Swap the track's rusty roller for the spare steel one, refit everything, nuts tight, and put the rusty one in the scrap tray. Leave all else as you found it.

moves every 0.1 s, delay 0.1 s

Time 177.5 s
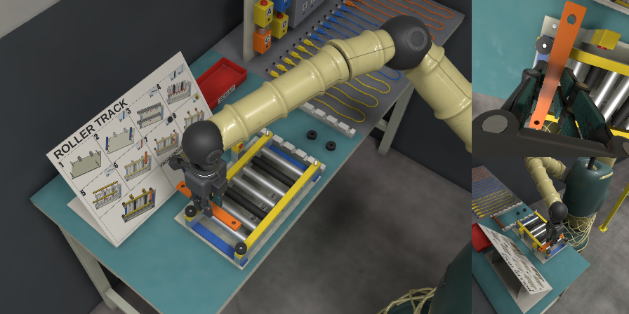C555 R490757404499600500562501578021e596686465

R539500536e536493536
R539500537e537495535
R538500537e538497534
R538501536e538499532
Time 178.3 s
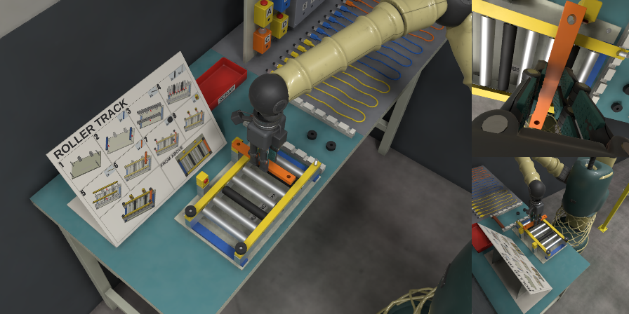C555 R523757436499600500562501578021e631684494

R537501535e541507525
R529506527e531507520
R518511518e518507513
R508509508
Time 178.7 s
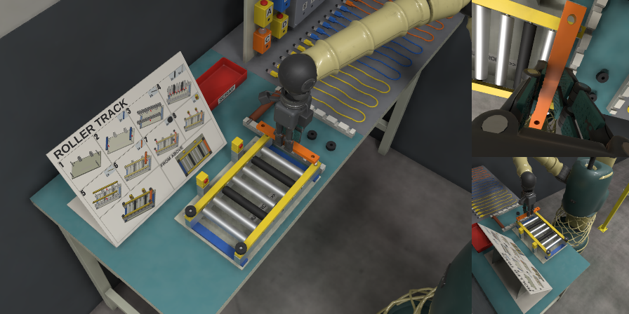C555 R537759449499600499562501578021e644687503

hold
hold
hold
R500503500
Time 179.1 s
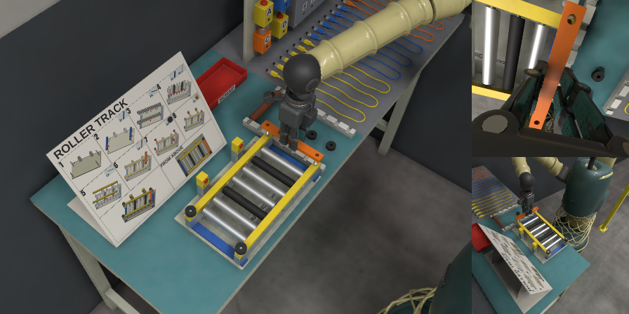C555 R538760450500600500562500578021e645687504

R501506500
R501506500
R500505500
R500503500
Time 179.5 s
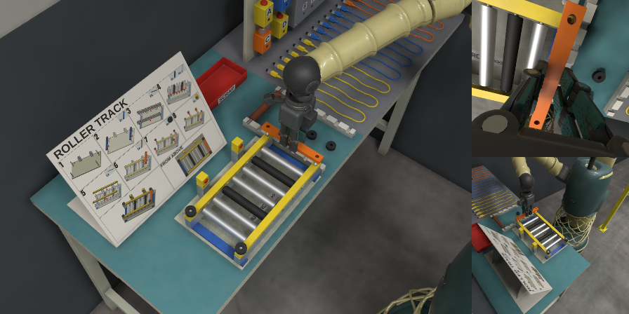C555 R538763450500600500562500578021e645688504

hold
R500500499
hold
hold
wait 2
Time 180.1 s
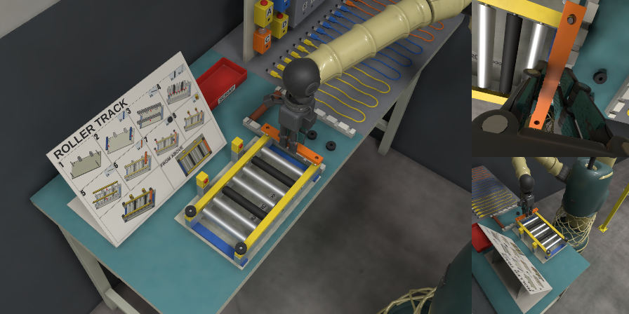C555 R538764450500600500562500578021e645688504

R500499499
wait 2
R500506499
R500512499
R500512500e498506504
R500509500
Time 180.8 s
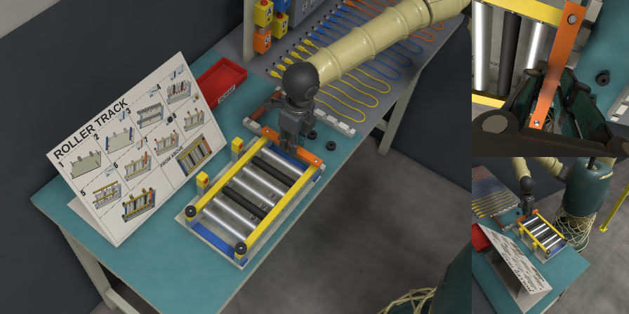C555 R538768450500600500562500578021e644689505

hold
hold
R500500500
hold
R500500500500500500515
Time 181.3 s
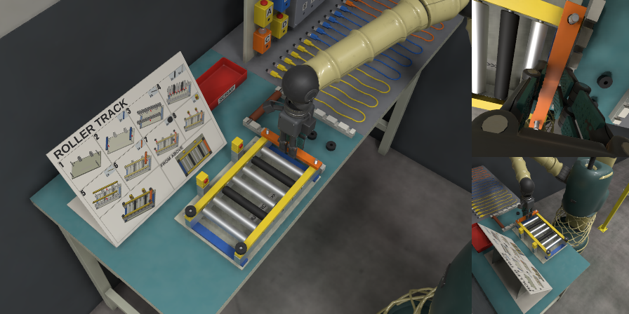C555 R538769450500600500562500578021e643690505

hold
hold
hold
R500497500500499500500
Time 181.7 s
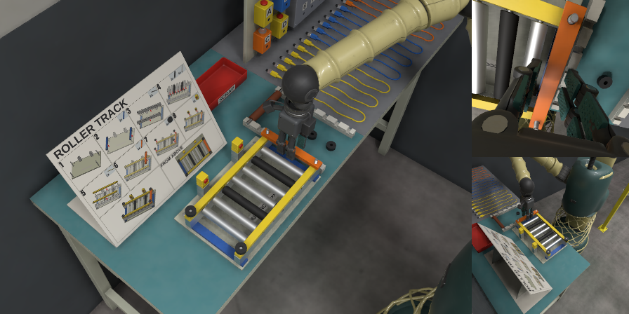C555 R538769450500600500562500578037e643690505

R501485501500495500500
R503473503500488500500e509497501
R508473508500473500500e512506508
R511483514501459500505e513515515
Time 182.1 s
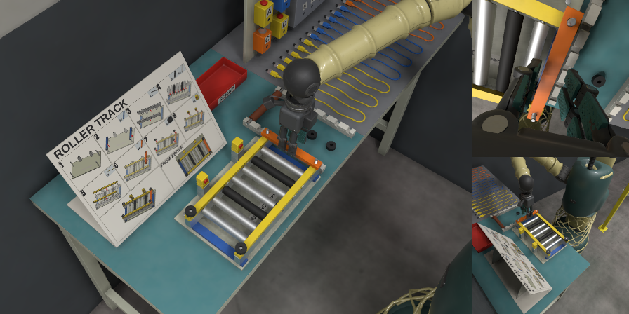C555 R539761451500600500550500586037e647690506

R512493517501452500500e513520518
R512497515500450500500e512522517
R512500515500451500500e512522516
R512500516500451500500e512521515
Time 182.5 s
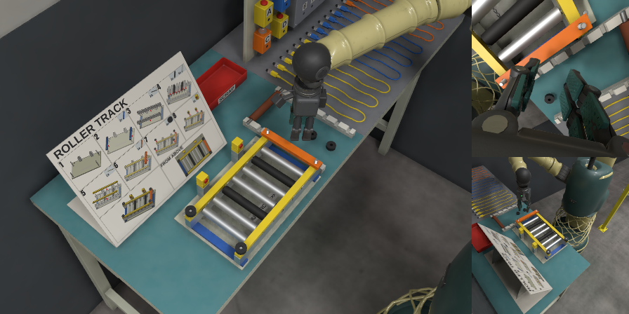C555 R544758458500600500481500598042e653699514

R512501516501451500500e512521514
R512500515501451500500e512520513
R513502515501450499500e512520512
R512504516500450499505e512519511
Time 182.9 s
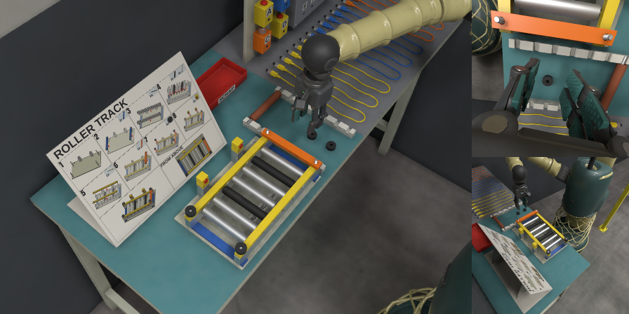C555 R550758465499600500419500559042e658708520

R512510516500451500500e513522512
R511516515500453500500e513522512
R509528511501465500497e509522510
R505536506501479500500e505520508
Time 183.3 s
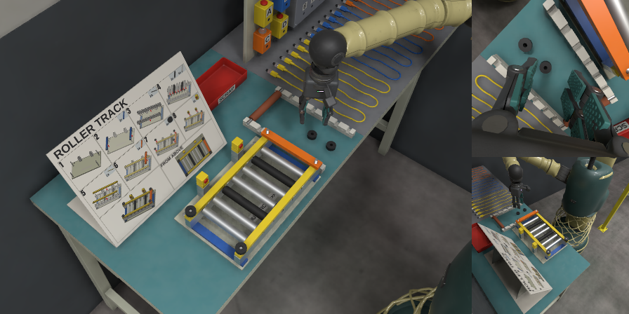C555 R555764472500600500400500492046e663718525

R502536502500490500500e503516506
R501529500500497500500e499511503
R501516499
R500505499
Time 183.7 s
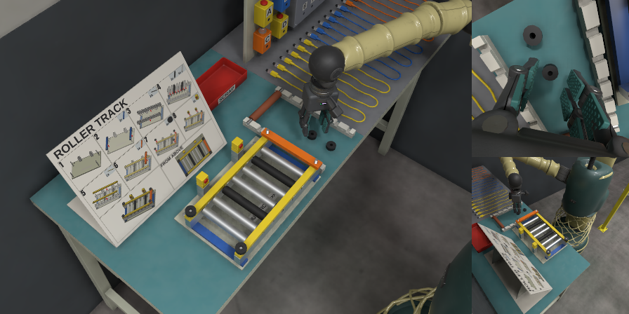C555 R556778473500600500402500479044e664723527

hold
hold
R499503500500492500503
R499508500500485500496
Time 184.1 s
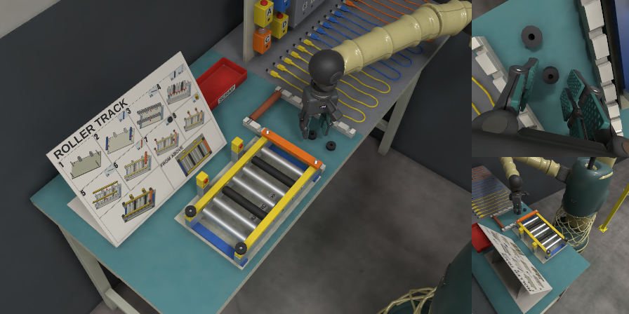C555 R556778473500600500403500478045e664723527

R500512500500484500500
R500514500500487500500
R500511500500492500500
R500507499
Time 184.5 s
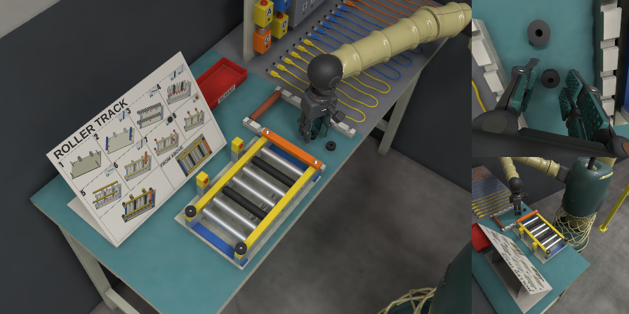C555 R556784473500600500410500457040e664726527

R500503499e499505501
hold
hold
R500500500500500500474
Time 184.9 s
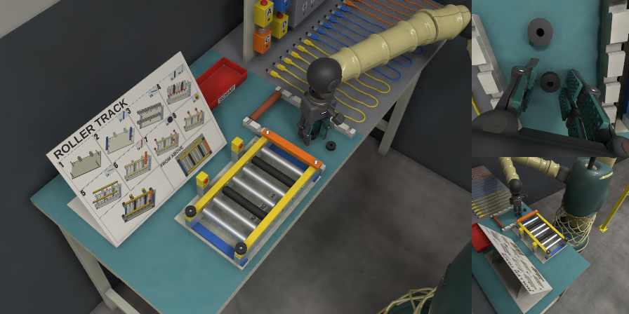C555 R556785473500600500410500456040e663727528

hold
hold
hold
R500499499
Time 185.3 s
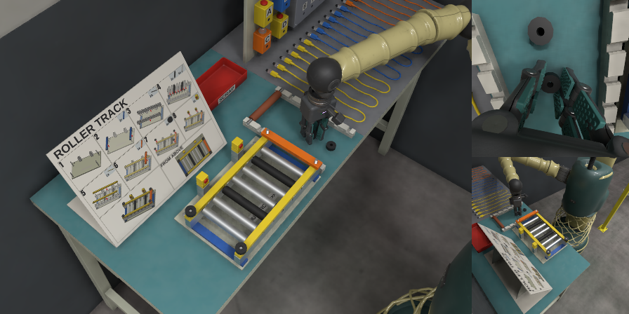C555 R556785473500600500410500456022e663727528

hold
hold
hold
R500482499
R500464499
